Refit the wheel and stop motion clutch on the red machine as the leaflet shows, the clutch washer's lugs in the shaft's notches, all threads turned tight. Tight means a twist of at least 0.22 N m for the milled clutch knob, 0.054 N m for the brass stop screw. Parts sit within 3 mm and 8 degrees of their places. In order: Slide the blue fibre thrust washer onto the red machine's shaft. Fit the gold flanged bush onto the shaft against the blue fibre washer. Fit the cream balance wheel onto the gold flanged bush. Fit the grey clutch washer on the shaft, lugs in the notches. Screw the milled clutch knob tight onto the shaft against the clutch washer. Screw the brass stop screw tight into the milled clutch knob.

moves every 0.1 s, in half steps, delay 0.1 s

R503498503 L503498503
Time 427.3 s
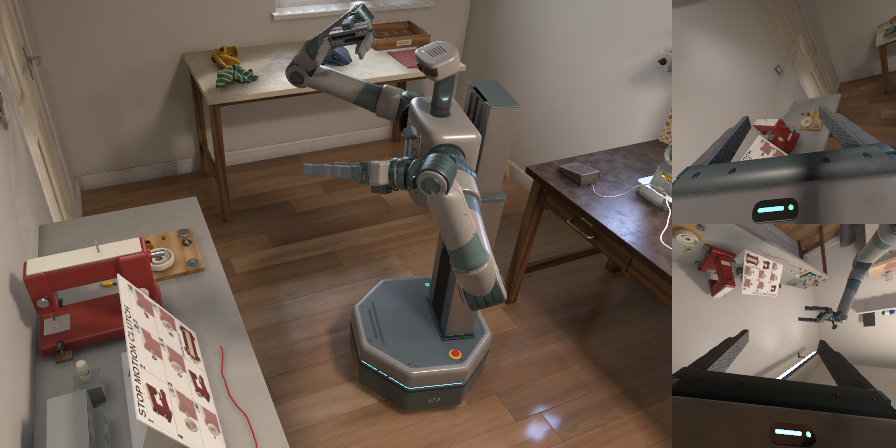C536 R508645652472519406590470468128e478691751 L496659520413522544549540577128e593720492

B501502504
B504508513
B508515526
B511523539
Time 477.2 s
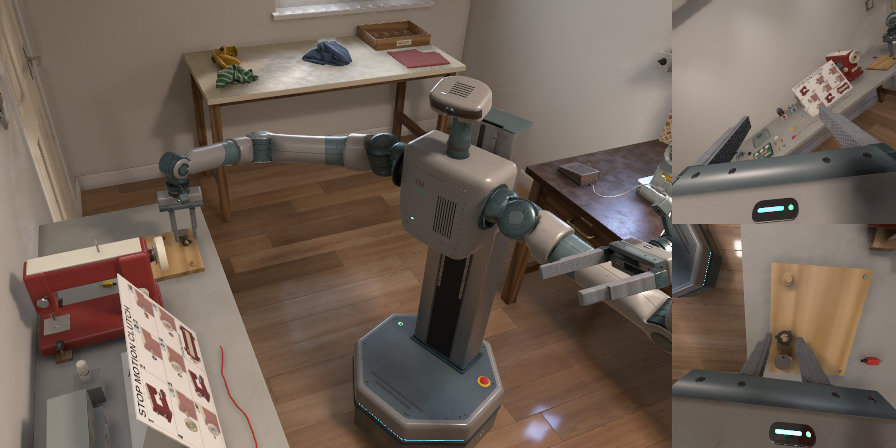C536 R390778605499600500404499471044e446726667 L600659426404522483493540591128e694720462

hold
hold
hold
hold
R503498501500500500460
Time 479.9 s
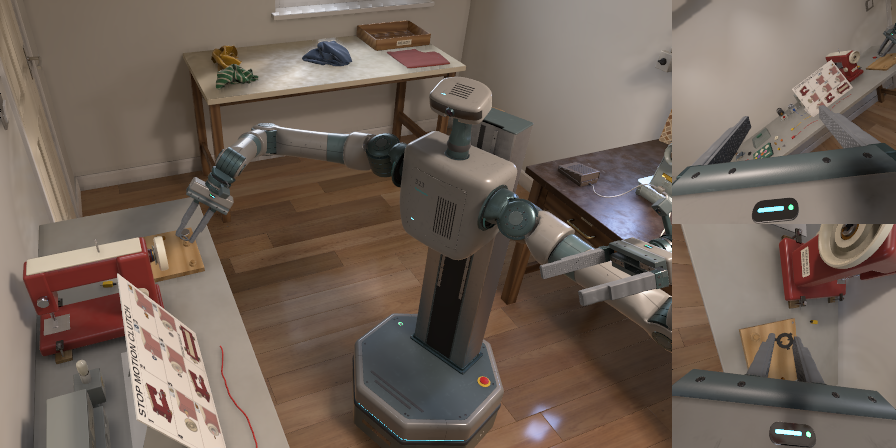C536 R397755576444577470420440497033e450725678 L600659426404522483493540591128e695720462

R524464431471510541500
R525462433471510541500
R525462433469510541500
R525462435469510541500
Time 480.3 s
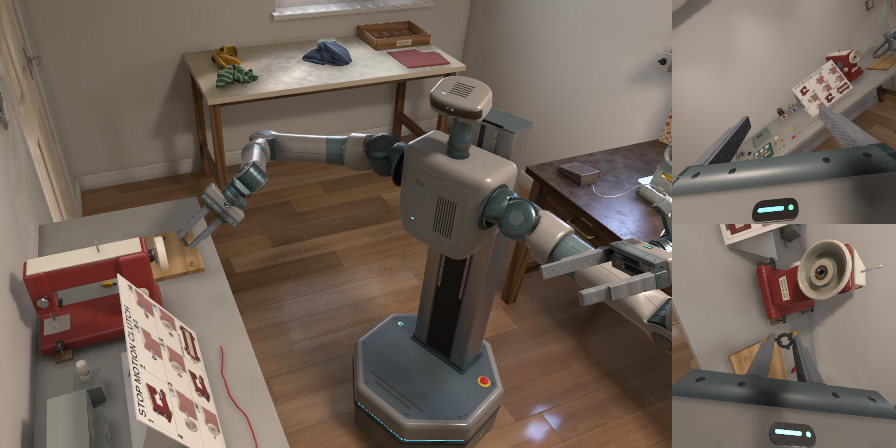C536 R400749565427557463436424511033e449730673 L600659426404522483493540591128e694720462

R525460435469510541500
R526460437470510543500
R526460437472510543500
R525460440471510541500
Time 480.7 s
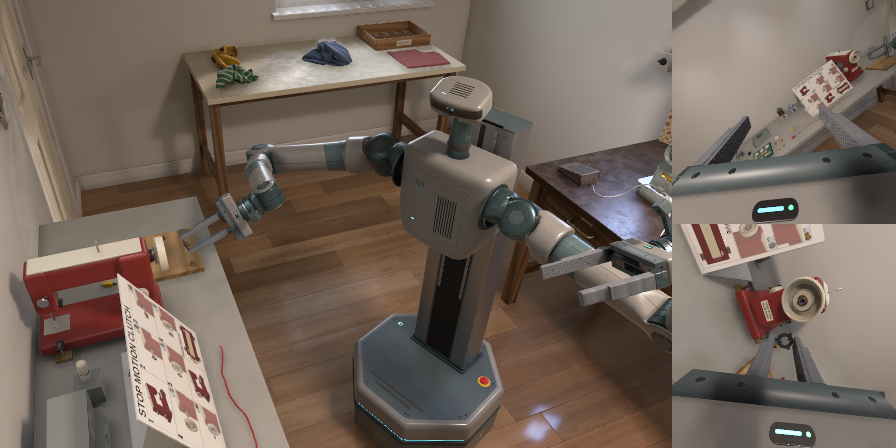C536 R404744555414533460455415527033e447739663 L600659426404522483493540591128e694720462

R518462440472510538500
R496468442477508533500
R472474446483506524500
R455484458488504516500e500514460
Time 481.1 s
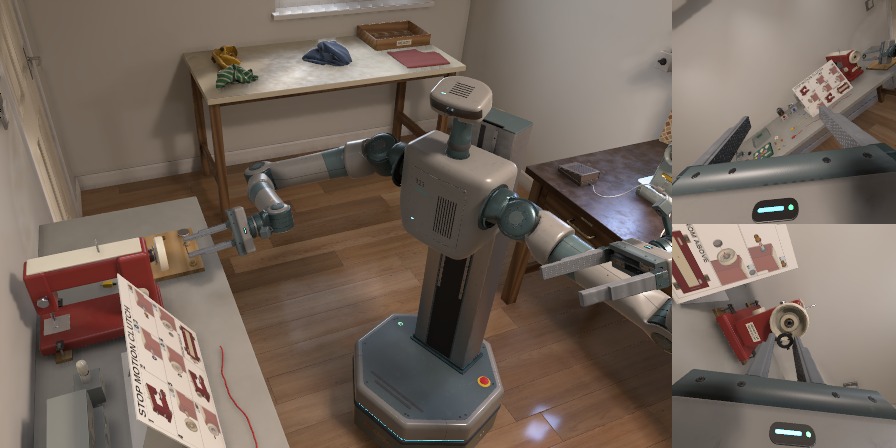C536 R406738544408508462475413542033e447749651 L600659426404522483493540591128e694720462

R453490471
R466494486
hold
hold
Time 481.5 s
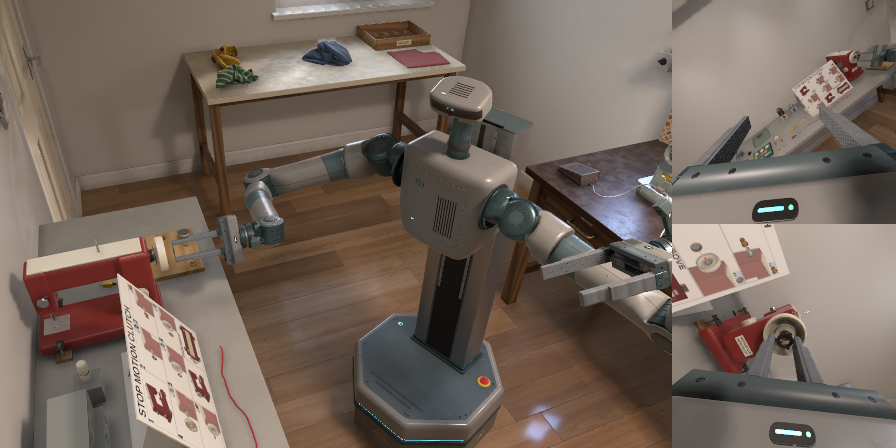C536 R399736538407500464482413546033e447751645 L600659426404522483493540591128e694720462

hold
hold
R491498499
R484498495501500502500
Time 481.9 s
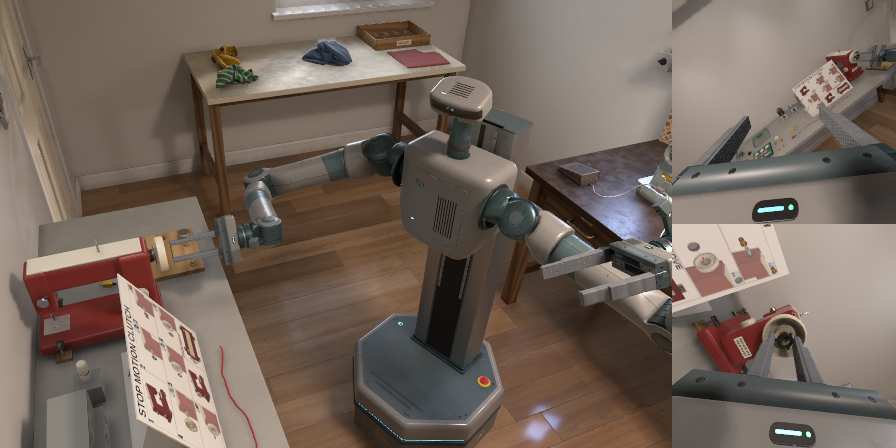C536 R399736538407500463482413546033e447751645 L600659426404522483493540591128e694720462

R479498492
R477498493503500501500
R479498494504498501500
R482498495505498503500
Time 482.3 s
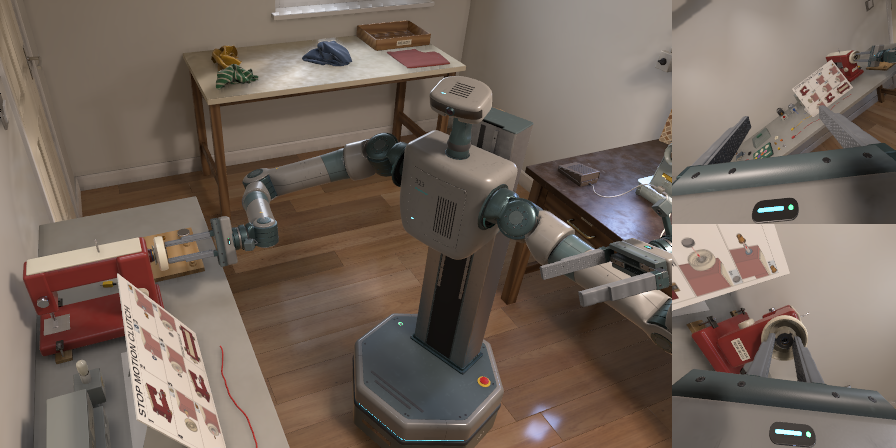C536 R395736537407499464483413545033e447750645 L600659426404522483493540591128e694720462

hold
hold
hold
hold
R497500503497502499500
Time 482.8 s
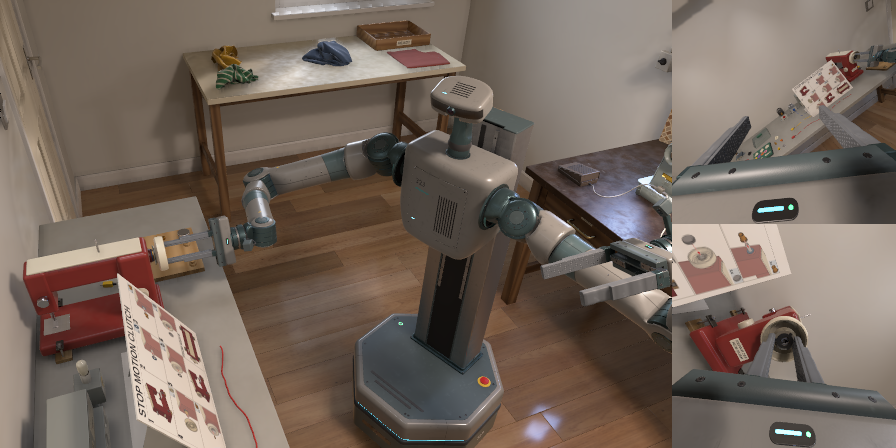C536 R395736536407499463483411543033e447750645 L601659426404522483493540591128e694720462

R502500506
R509500508495502497500
R514500510495500497500
R515498508
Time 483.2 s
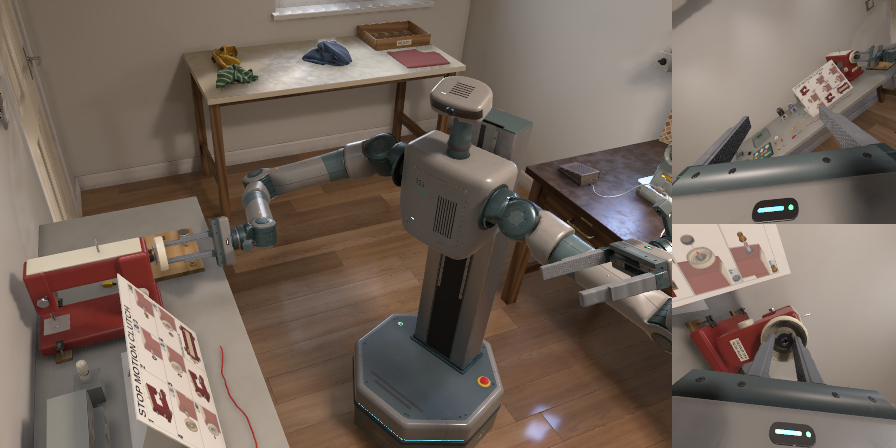C536 R395736536407499463483412544033e447750644 L600659426404522483493540591128e694720462

hold
R506496504498500501500
hold
hold
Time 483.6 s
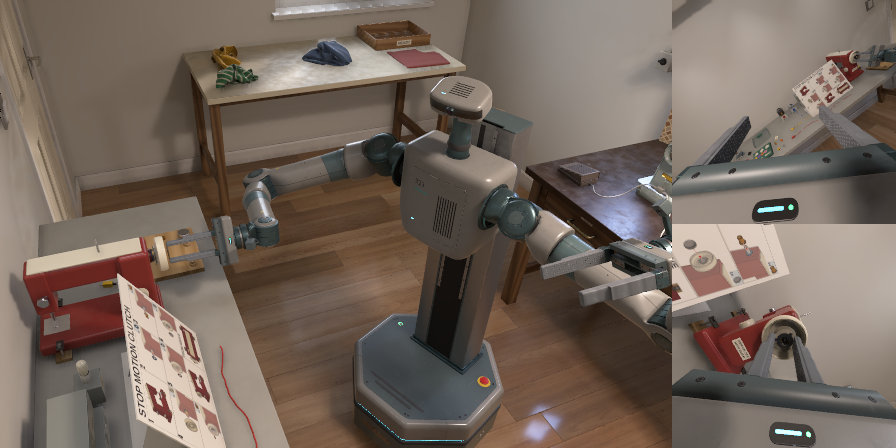C536 R397736537407499463482413546033e447751645 L600659426404522483493540591128e694720462

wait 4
R499498504
hold
hold
hold
R492500501
R484500497503500501500
R480500496505500503500
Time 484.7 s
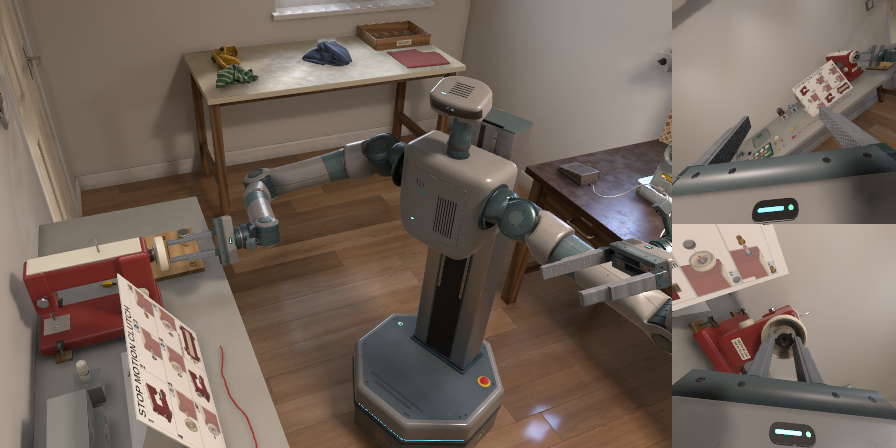C536 R397736537407499463483413546033e447751645 L600659426404522483493540591128e694720462

R482498495505500503500
R487498498
hold
hold
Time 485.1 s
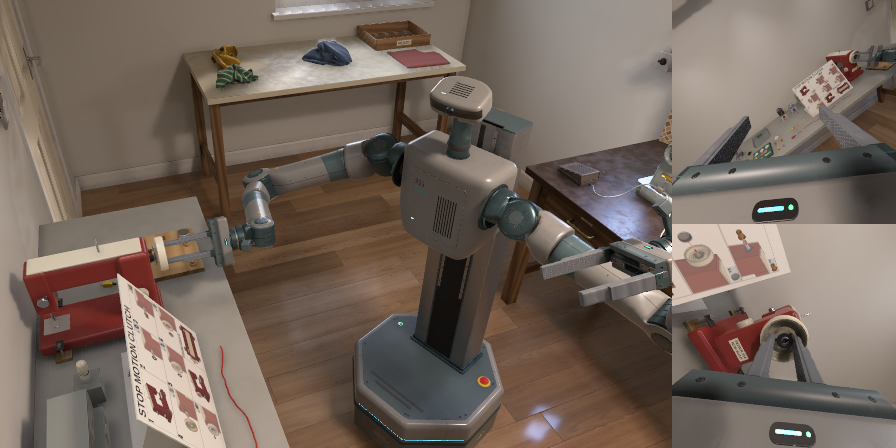C536 R393736536407499463484412544033e447750645 L600659426404522483493540591128e694720462

hold
R501500502500500500510
hold
hold
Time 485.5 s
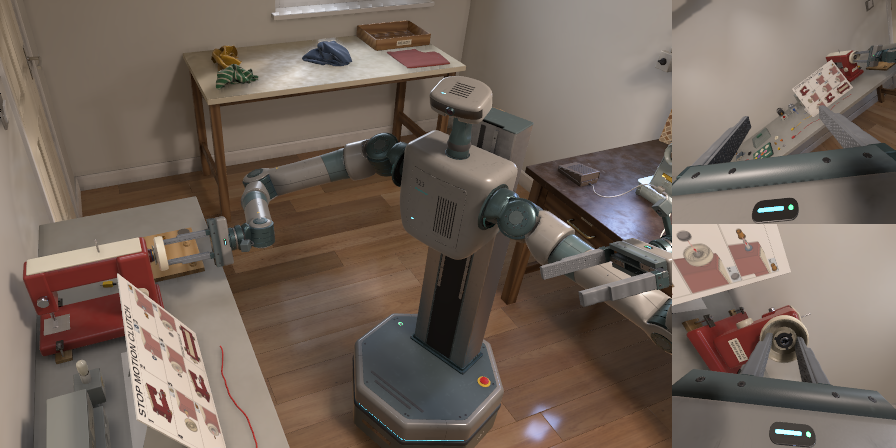C536 R393736536407499463484412544043e447750645 L600659426404522483493540591128e694720462

hold
hold
R506496506
R511494509
R511494509
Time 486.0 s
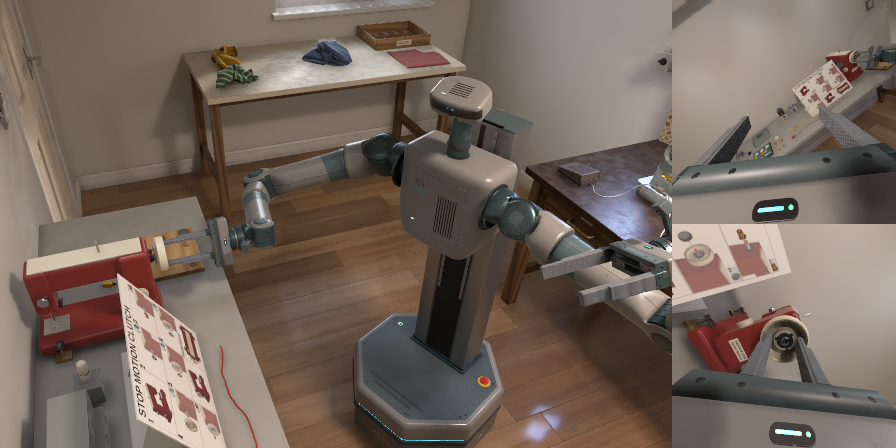C536 R394736536407499463484412544043e447750645 L600659426404522483493540591128e694720462

R508496506
hold
hold
R501498502500500500478
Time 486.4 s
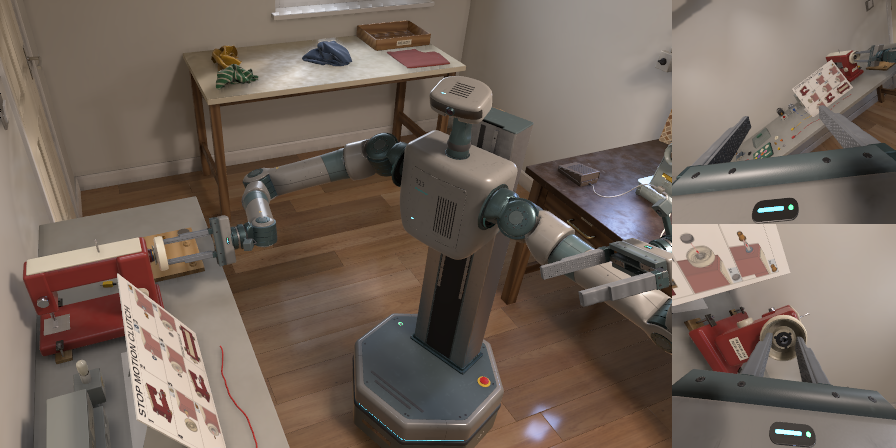C536 R395736537407499463484412544043e447750645 L600659426404522483493540591128e694720462

hold
hold
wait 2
R496498501
R494498500e497492497
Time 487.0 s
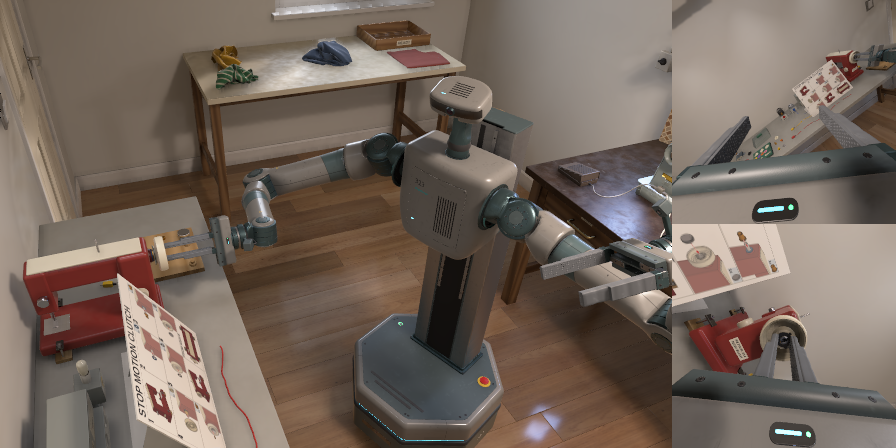C536 R395735537407499463484412544021e447750645 L600659426404522483493540591128e694720462

R491498499
R491498499
R494500500
hold
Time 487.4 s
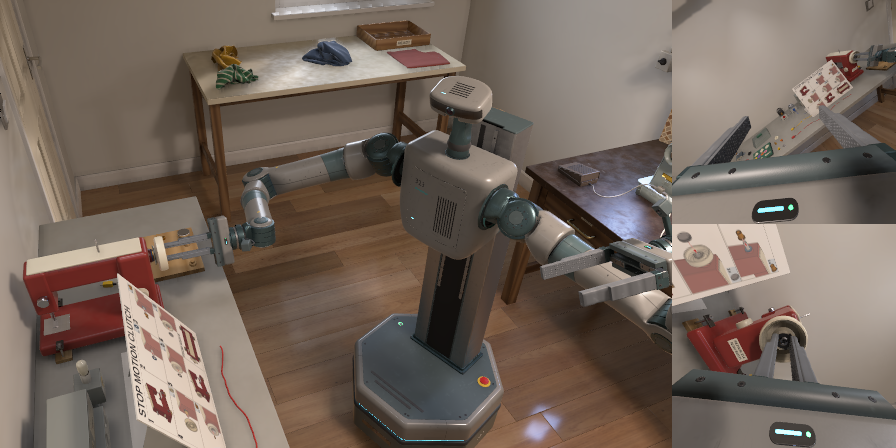C536 R394735536407499463484412544021e447749645 L600659426404522483493540591128e694720462

hold
hold
R516498510
R538500519499500498530
R563502534503498497500
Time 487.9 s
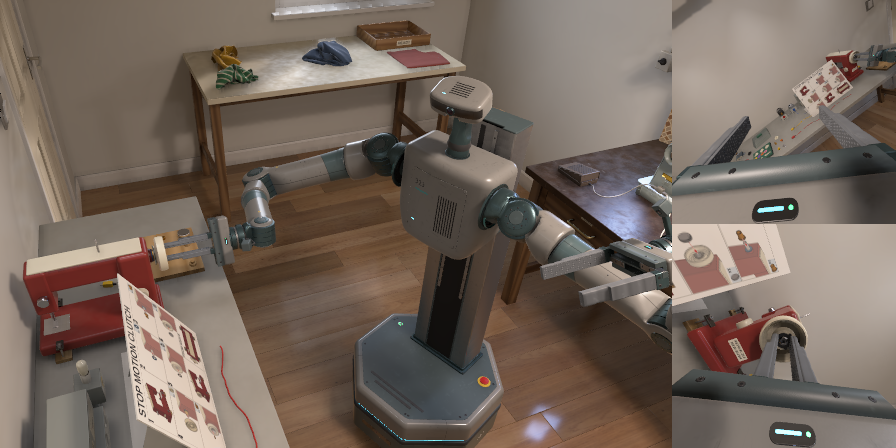C536 R395735537407499463483412544021e447749645 L600659426404522483493540591128e694720462

R575504550506496494500
R556510564514494485500
R529518572520490477500
R502524577526488469500
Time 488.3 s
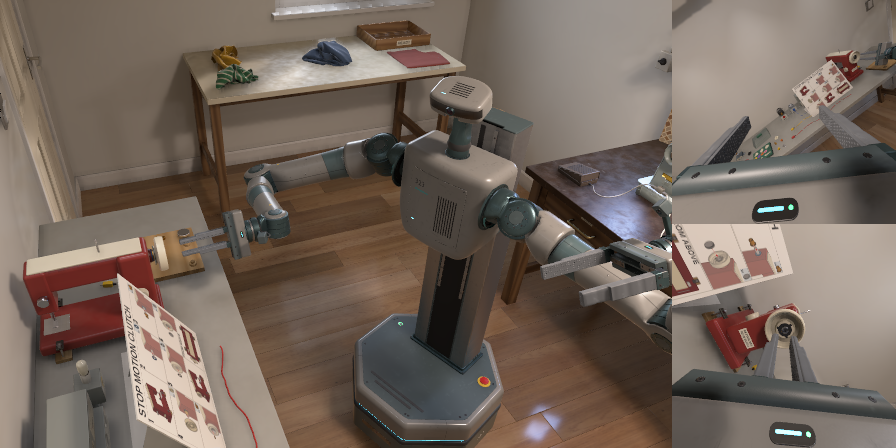C536 R405737544408505461478411539032e447749650 L600659426404522483493540591128e694720462

R485528578531486465500e501422601
R477528579533484464500e506414603
R472528578532484462500
R473528580532484462500
